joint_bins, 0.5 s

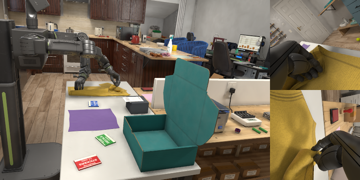R joints 91 -2 -117 67 -119 74 -129, 598 0 840, 0 -57 -82, 94 28 -20, 0, tips 10 49 97, 20 49 106, 1 51 106, -10 42 102, -24 44 92. L joints 94 25 -141 110 29 24 33, 318 -18 794, -15 -40 -90, 30 85 -43, 0, tips 11 -58 96, 18 -38 103, 4 -33 101, -10 -38 102, -23 -39 91. Torso joints 673. Base. Camera 296 -1446 1302, 29 90 -31, 96 -27 9

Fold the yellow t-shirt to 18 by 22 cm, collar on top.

128 129 128 129 128 128 128 0 128 128 128 128 128 128 128 128 128 128 128 128 128 128 128 128 128 128 128 128 128 128 0 128 128 128 128 128 128 128 128 128 128 128 128 128 128 128 128 128 128 128
